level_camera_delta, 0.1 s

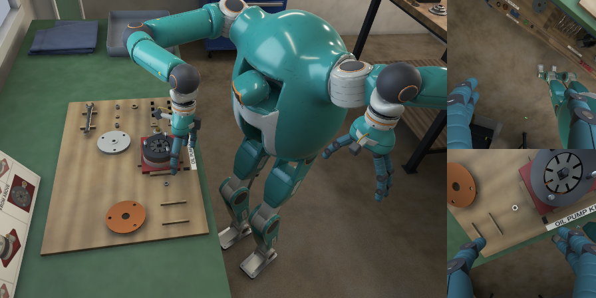R -65 698 687, -3 99 -11, 25 11 96, 109, tips 0 -64 146, 12 62 147, -12 63 147. L 332 557 521, -1 100 -1, -65 0 76, 126, tips 0 75 145, 12 -74 147, -12 -74 147. Base. Camera 822, 5 69 72, 100 -7 0

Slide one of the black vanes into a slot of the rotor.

R501500507501547499485t500506500i500489500m500489500 L500500500 B500500500
